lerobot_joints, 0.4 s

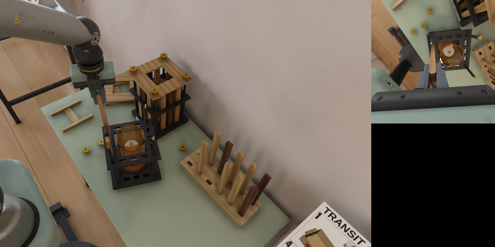R joints -29 9 -6 120 1 52 137, 404 157 355, -1 -1 -100, 91 -42 0, 11. Torso joints 592. Base. Camera 214 -436 985, 42 46 -78, 78 -62 6
{"j1.pos": -29.1, "j2.pos": 8.5, "j3.pos": -6.0, "j4.pos": 120.0, "j5.pos": 0.6, "j6.pos": 52.1, "j7.pos": 137.4, "grip.pos": 10, "t1.pos": 591.6, "forward.pos": 0.0, "left.pos": 0.0, "turn_left.pos": 0.0}

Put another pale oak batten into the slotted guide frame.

{"j1.pos": -28.9, "j2.pos": 9.6, "j3.pos": -6.0, "j4.pos": 120.7, "j5.pos": 0.9, "j6.pos": 50.5, "j7.pos": 137.2, "grip.pos": 0, "t1.pos": 591.6, "forward.pos": 0.0, "left.pos": -0.2, "turn_left.pos": 0.0}
